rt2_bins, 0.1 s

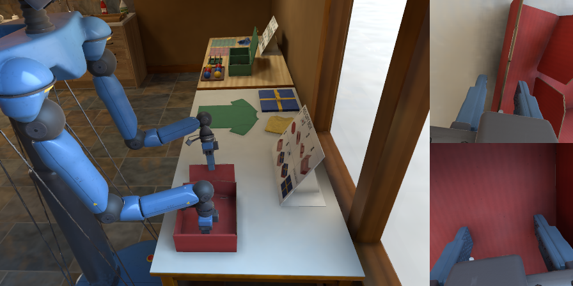R 464 -103 15, 0 0 -100, 0 -100 0, 80. L 462 234 77, 12 -39 -91, 0 -92 39, 37. Base. Camera 593 -882 974, -8 82 -56, 100 5 -6

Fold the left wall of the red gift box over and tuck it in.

0 128 128 128 128 128 128 38 128 127 125 128 128 128 166 128 128 128
